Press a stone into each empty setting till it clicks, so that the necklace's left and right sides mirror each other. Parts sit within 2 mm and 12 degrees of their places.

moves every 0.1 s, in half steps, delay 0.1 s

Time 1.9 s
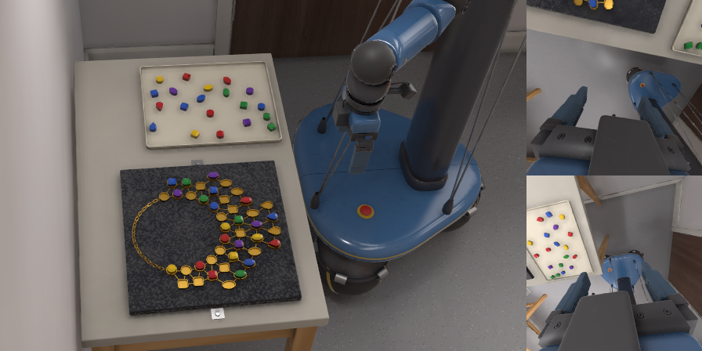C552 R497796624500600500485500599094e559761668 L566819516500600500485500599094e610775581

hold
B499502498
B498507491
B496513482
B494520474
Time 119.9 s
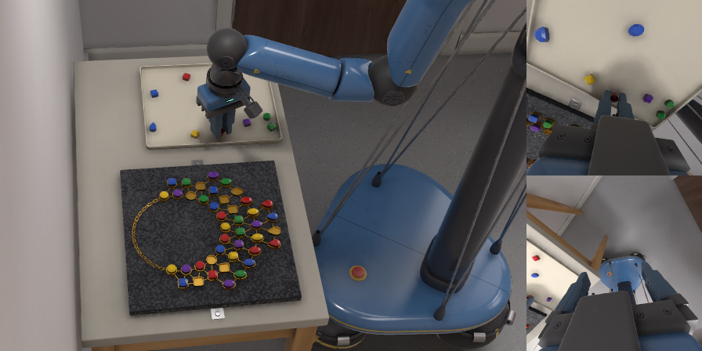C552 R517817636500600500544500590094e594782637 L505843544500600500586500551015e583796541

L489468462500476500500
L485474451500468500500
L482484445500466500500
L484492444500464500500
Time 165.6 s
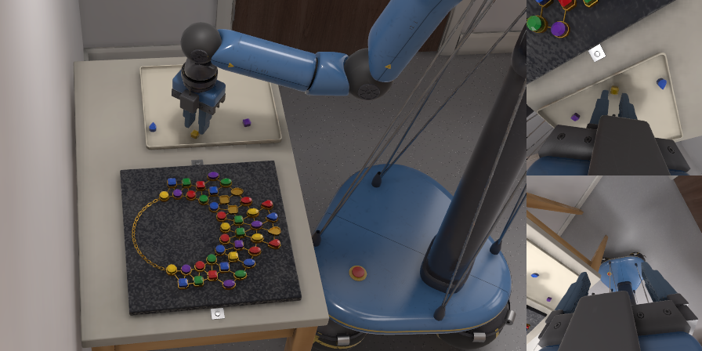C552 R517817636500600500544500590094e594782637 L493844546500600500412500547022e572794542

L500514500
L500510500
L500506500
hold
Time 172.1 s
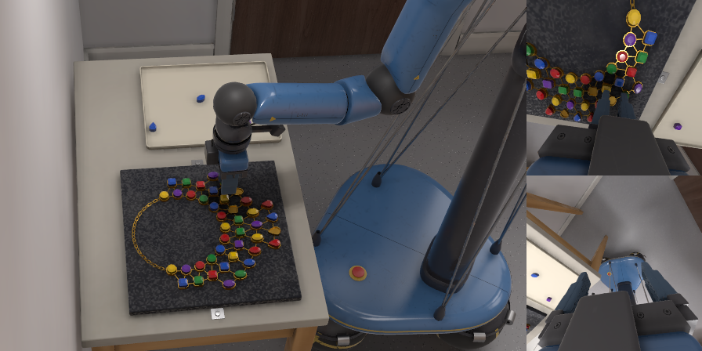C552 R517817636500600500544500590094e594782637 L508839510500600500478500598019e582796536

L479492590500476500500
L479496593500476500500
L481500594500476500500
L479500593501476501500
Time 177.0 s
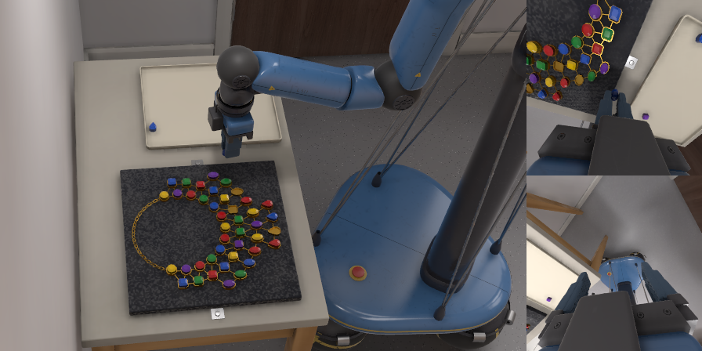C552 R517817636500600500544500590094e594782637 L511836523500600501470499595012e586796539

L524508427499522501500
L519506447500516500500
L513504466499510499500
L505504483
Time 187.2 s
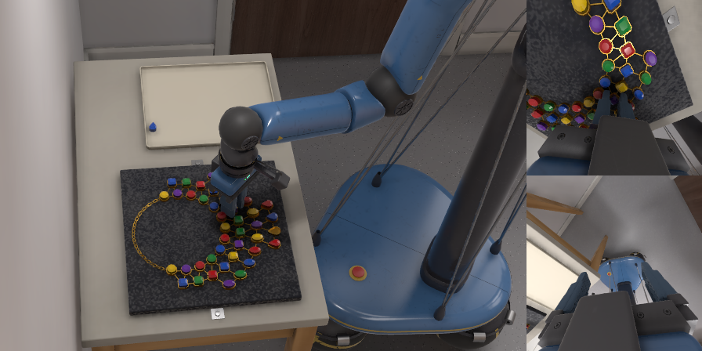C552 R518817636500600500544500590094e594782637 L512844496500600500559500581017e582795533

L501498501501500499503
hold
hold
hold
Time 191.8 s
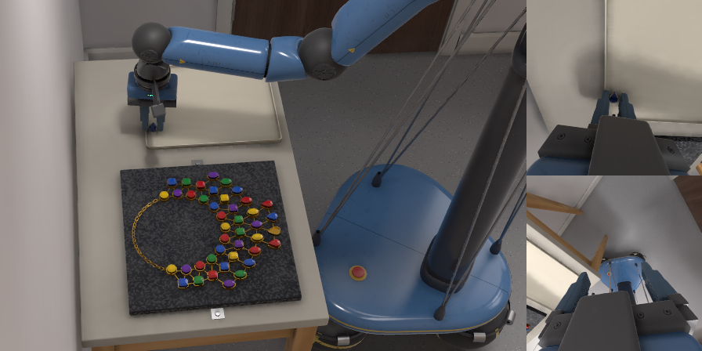C552 R517817636500600500544500590094e594782637 L470846547500600500600500501020e550784543

hold
hold
hold
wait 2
L501488499
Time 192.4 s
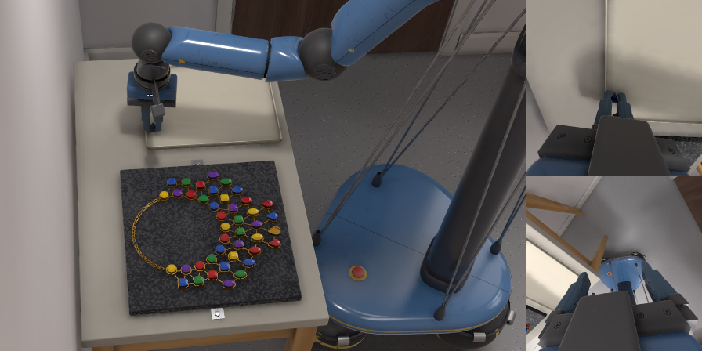C552 R517817636500600500544500590094e594782637 L470846547500600500600500501013e550784543

L503474497500498500500
L511466491500492500500
L522464479500484500500
L536468465500472500500
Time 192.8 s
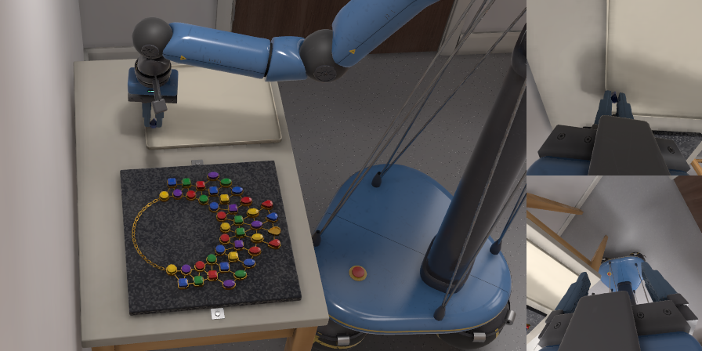C552 R517817636500600500544500590094e594782637 L472841546500600500600500506013e553786542

L547474456500464500500
L552484450499460499500
L552492447500460497500
L553498446501458499500
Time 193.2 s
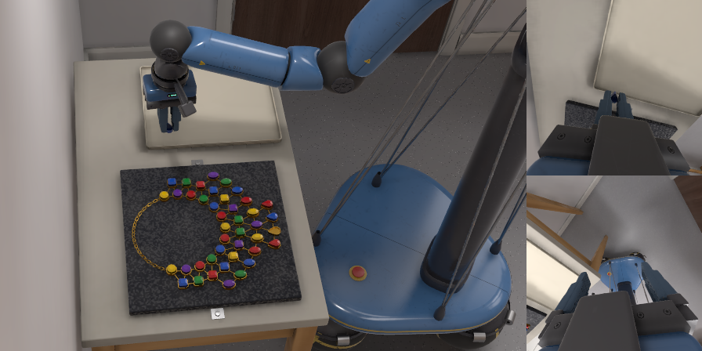C552 R517817636500600500544500590094e594782637 L482836536500600500594500533013e562790538

L555500447500458500500
L553500449499460499500
L552500447499458499500
L553500446500458500500
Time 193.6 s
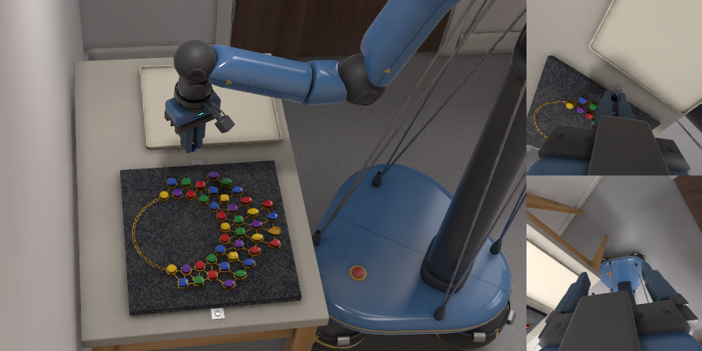C552 R517817636500600500544500590094e594782637 L494836524500600500579500561013e572793536

L555500447500458500500
L555500447500458500500
L552500447499460499500
L552500447499460499500
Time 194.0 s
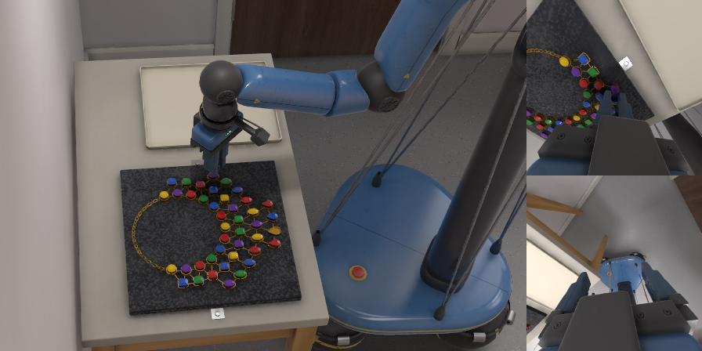C552 R517817636500600500544500590094e594782637 L505836512500600501556500583013e581795535

L553500449500458500500
L555500447500458500500
L553500446499458499500
L553500449499458499500
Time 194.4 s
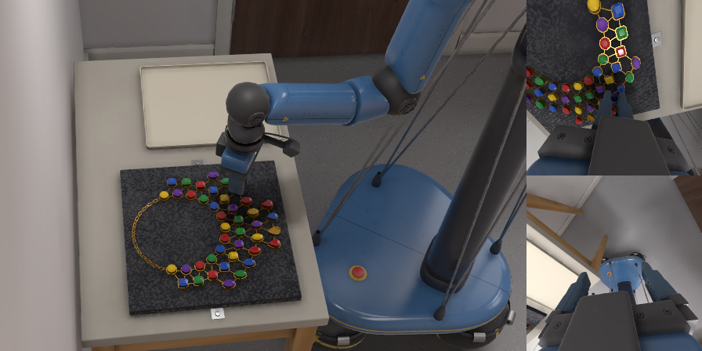C552 R517817636500600500544500590094e594782637 L517836500500600500527500596013e587796535

L553502449500458500500
L549504450500462500500
L545506454499466499500
L534506466499474499500
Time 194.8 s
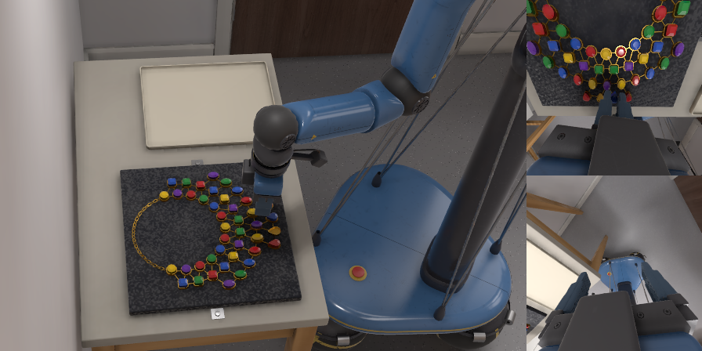C552 R517817636500600500544500590094e594782637 L527836490499600501499499600013e590796536

L522504479499482499500
L510504490
L503504497500498500500
hold
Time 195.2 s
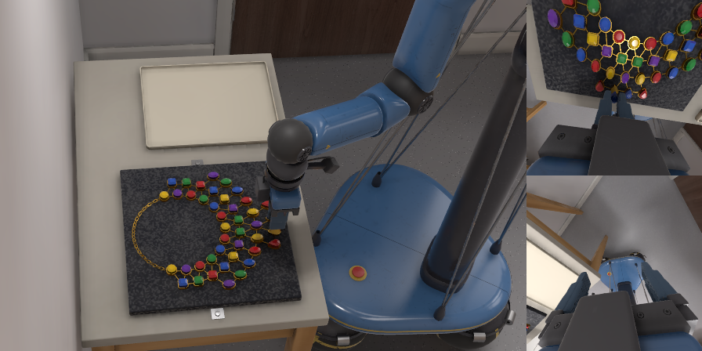C552 R517817636500600500544500590094e594782637 L532838485500600500485500599013e591797536

hold
hold
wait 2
L500510500500502500500
L501520501
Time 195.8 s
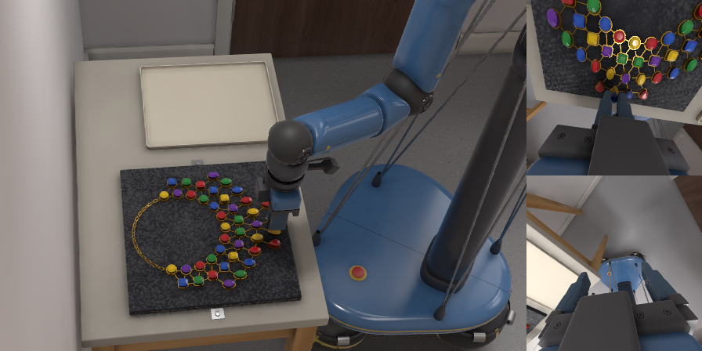C552 R517817636500600500544500590094e594782637 L532839485500600500485500599013e591797536

L501520501
L500518500
L500516500
L500516500
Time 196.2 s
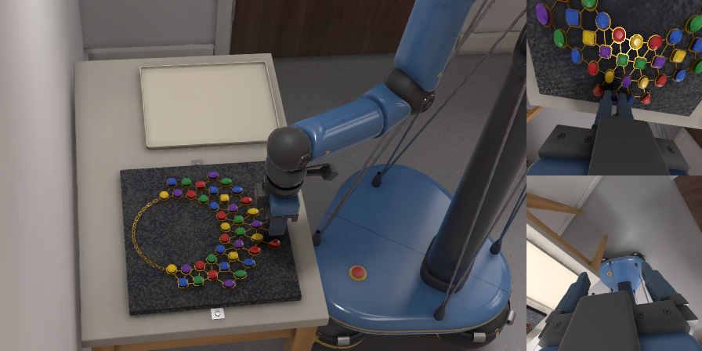C552 R517817636500600500544500590094e594782637 L532843485500600500486500599013e592797537

L500520500
L501528499
L501530499
hold
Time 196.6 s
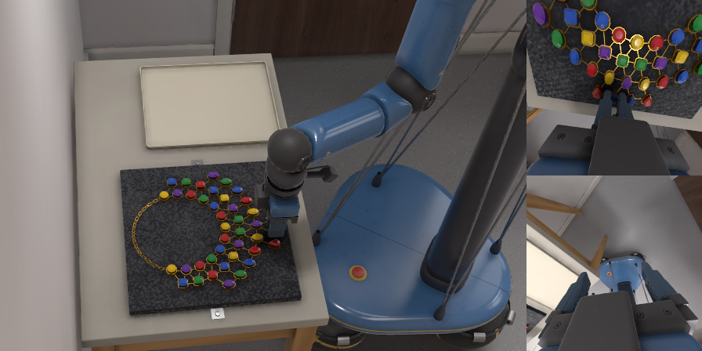C552 R518817636500600500544500590094e594782637 L532844485499600499486501599014e592796537

hold
hold
L503510500
L501500499500500500510
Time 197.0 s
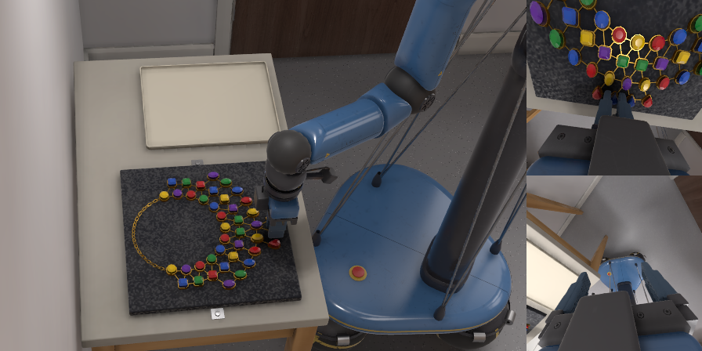C552 R518817636500600500544500590094e594782637 L532844485500600500486500599013e592797537

L501498499501502499505
hold
hold
L501498501
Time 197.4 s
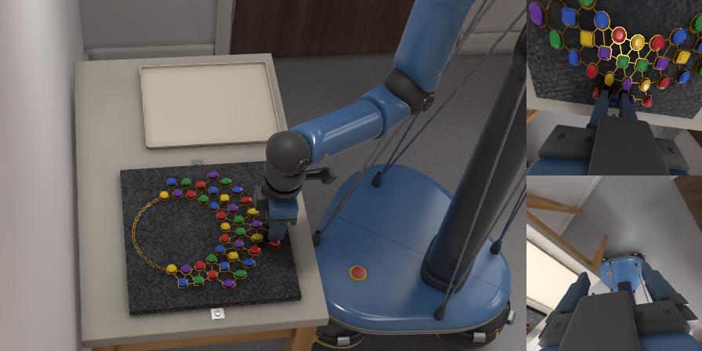C552 R517817636500600500544500590094e594782637 L532844485500600501486499599022e592797536

hold
L500498500
L500488500
L503476497500498500500
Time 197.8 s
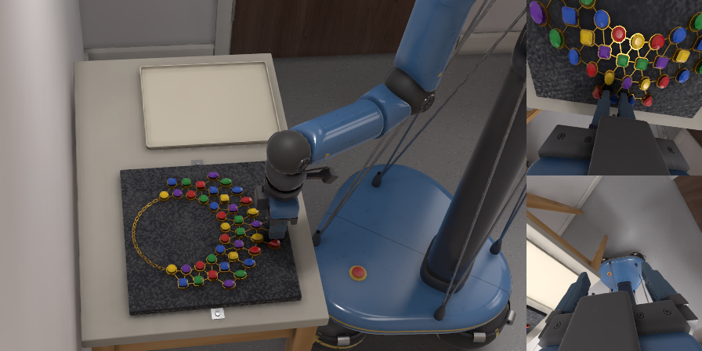C552 R517817636500600500544500590094e594782637 L533843485500600500486500599018e592797536

L512474490500494500500
L526476481500488500540
L546476469500482500540
L558478458500476500540
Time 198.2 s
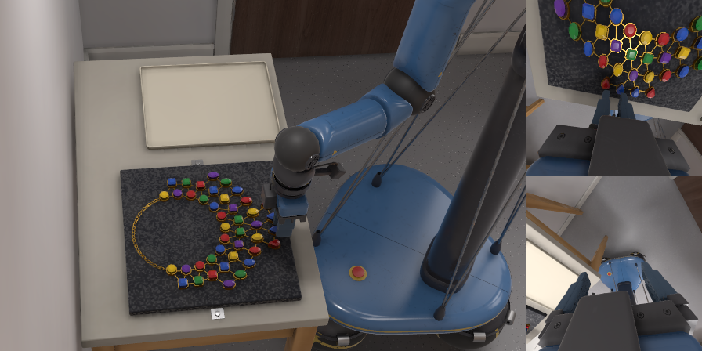C552 R517817636500600500544500590094e594782637 L538837480500600500478500598025e592797536

L566480452500472500540
L568482451499472499540
L563486452499474499540
L556488457499476499500
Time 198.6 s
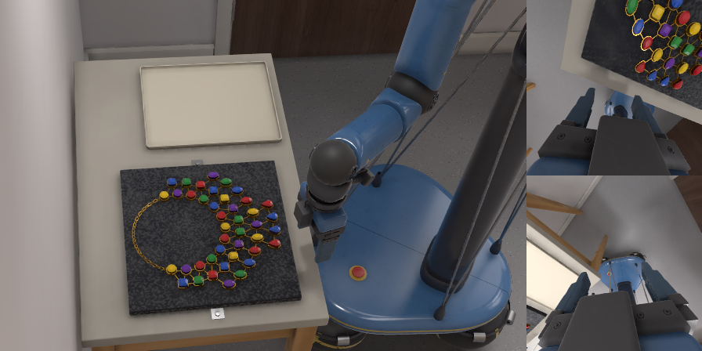C552 R517817636500600500544500590094e594782637 L552834470500600500458500591083e593797535

L543492469500482500500
L529494481500488500500
L514498491
hold
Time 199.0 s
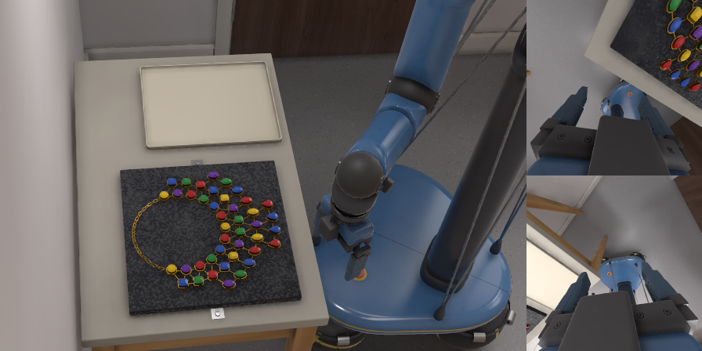C552 R517817636500600500544500590094e594782637 L559832465499600500449500586094e593797534

hold
hold
hold
hold
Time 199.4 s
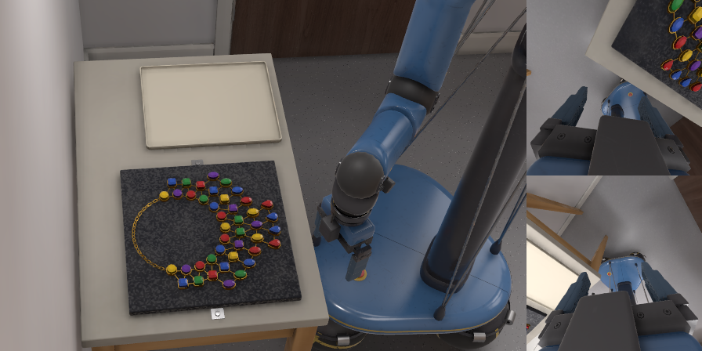C552 R517817636500600500544500590094e594782637 L559832465500600500449500586094e593797534

hold
hold
hold
hold
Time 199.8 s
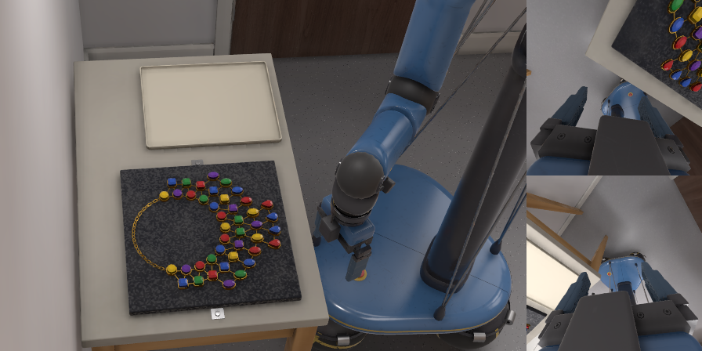C552 R517817636500600500544500590094e594782637 L559832465500600500450500586094e593797534

done
